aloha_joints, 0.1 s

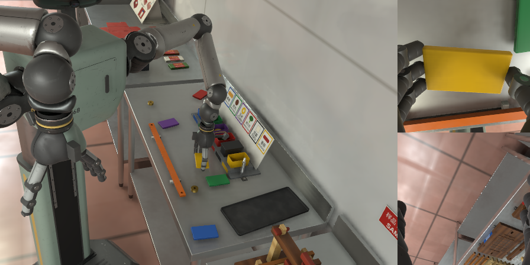R joints -14 147 35 100 -84 55 39, 456 -310 549, 0 0 -100, 0 100 0, 126, tips 0 -75 145, 23 74 147, 0 74 147, -23 74 147. L joints 49 97 -91 125 -51 -18 -115, 251 460 54, 0 0 -100, 69 -72 0, 85, tips 0 54 145, 23 -49 147, 0 -49 147, -23 -49 147. Torso joints 815. Base. Camera 961 -611 1101, -46 67 -58, 77 63 11
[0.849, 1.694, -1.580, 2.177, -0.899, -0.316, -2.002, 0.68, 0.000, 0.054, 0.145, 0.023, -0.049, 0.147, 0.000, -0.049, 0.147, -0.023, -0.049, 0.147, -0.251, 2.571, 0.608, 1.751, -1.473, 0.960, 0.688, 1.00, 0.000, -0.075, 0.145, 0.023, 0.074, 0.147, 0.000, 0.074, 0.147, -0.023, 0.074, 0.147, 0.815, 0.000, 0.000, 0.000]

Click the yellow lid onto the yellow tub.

[0.988, 1.728, -1.605, 2.166, -0.998, -0.248, -1.704, 0.56, 0.000, 0.043, 0.145, 0.023, -0.042, 0.146, 0.000, -0.041, 0.146, -0.023, -0.041, 0.146, -0.252, 2.572, 0.605, 1.753, -1.466, 0.960, 0.693, 1.00, 0.000, -0.075, 0.145, 0.023, 0.074, 0.147, 0.000, 0.074, 0.147, -0.023, 0.074, 0.147, 0.816, 0.000, 0.000, 0.000]
